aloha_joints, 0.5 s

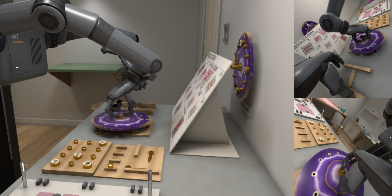R joints 103 25 -126 59 -42 95 5, 521 -74 30, 1 0 -100, -87 -50 0, 11, tips 16 26 108, 25 63 109, 6 44 75, -13 40 66. L joints 67 87 -70 115 -89 43 -173, 507 156 101, 0 0 -100, -80 60 0, 82, tips 17 3 124, 28 -96 124, 6 -96 125, -17 -96 121. Torso joints 626. Base. Camera 765 -876 313, -17 95 -25, 98 18 0
[1.162, 1.522, -1.219, 2.002, -1.561, 0.752, -3.015, 0.86, 0.017, 0.003, 0.124, 0.028, -0.096, 0.124, 0.006, -0.096, 0.125, -0.017, -0.096, 0.121, 1.795, 0.430, -2.191, 1.026, -0.736, 1.665, 0.082, 0.12, 0.016, 0.026, 0.108, 0.025, 0.063, 0.109, 0.006, 0.044, 0.075, -0.013, 0.040, 0.066, 0.626, 0.000, 0.000, 0.000]

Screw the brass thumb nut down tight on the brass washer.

[1.162, 1.524, -1.218, 2.003, -1.559, 0.752, -3.017, 0.86, 0.017, 0.002, 0.124, 0.028, -0.096, 0.124, 0.006, -0.096, 0.125, -0.017, -0.096, 0.121, 1.717, 0.692, -2.173, 1.186, -0.344, 1.317, 0.862, 0.00, 0.019, 0.036, 0.104, 0.025, 0.054, 0.104, 0.006, 0.044, 0.070, -0.013, 0.040, 0.061, 0.625, 0.000, 0.000, 0.000]
